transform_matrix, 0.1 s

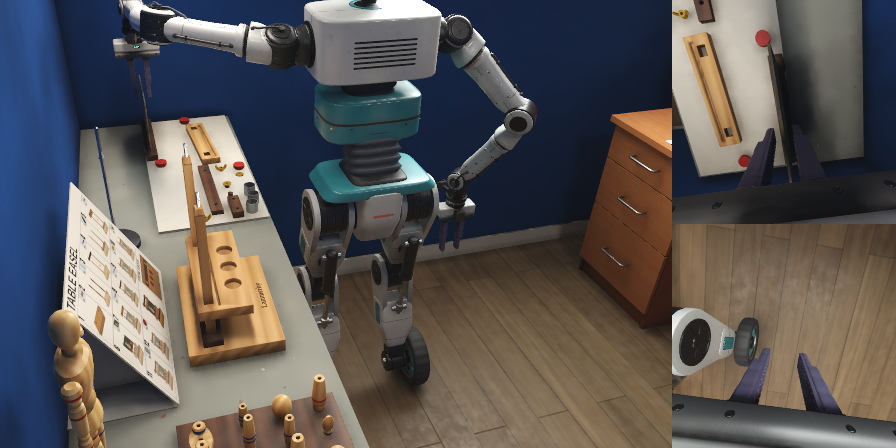R 71 -340 487, 0 0 -100, 0 -100 0, 42. L 458 582 973, 0 1 -100, 0 100 1, 26. Base. Camera -1534 620 1728, 80 -27 -54, -31 -95 3
right matrix: 1.000 0.001 -0.002 0.071 0.001 -1.000 0.001 -0.340 -0.002 -0.001 -1.000 0.487; gripper: 0.042
left matrix: -1.000 0.000 0.002 0.458 0.000 1.000 0.006 0.582 -0.002 0.006 -1.000 0.973; gripper: 0.026
base: 0.000 0.000 0.000

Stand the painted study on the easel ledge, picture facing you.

right matrix: 1.000 0.001 -0.002 0.070 0.001 -1.000 0.002 -0.340 -0.002 -0.002 -1.000 0.487
left matrix: -1.000 -0.001 -0.007 0.458 -0.001 1.000 0.003 0.581 0.007 0.003 -1.000 0.969
